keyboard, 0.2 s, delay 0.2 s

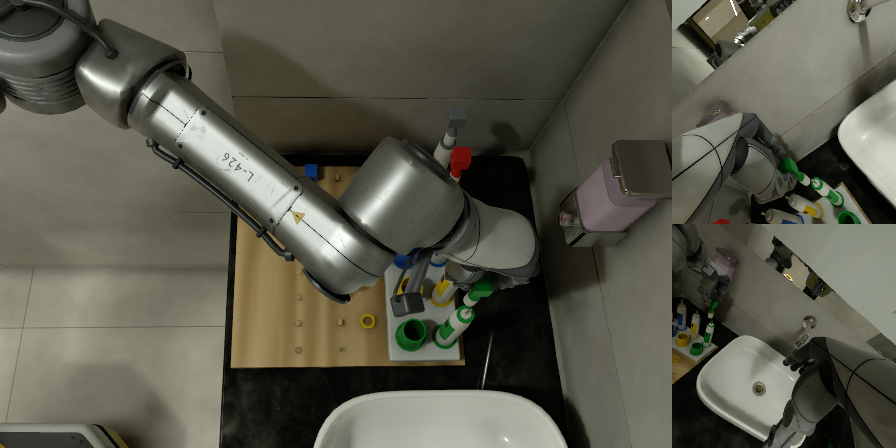R -3 538 -75, 0 100 0, 100 0 0, 104, tips 9 -10 133, 25 112 135, 7 113 135, -11 113 131. L 196 657 210, 6 100 0, -100 6 -1, 6, tips 16 -35 134, 17 -67 135, 7 -48 68, -11 -46 61. Camera 926, 4 92 39, 100 -5 0

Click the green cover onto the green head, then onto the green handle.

L> d1 f2 x6
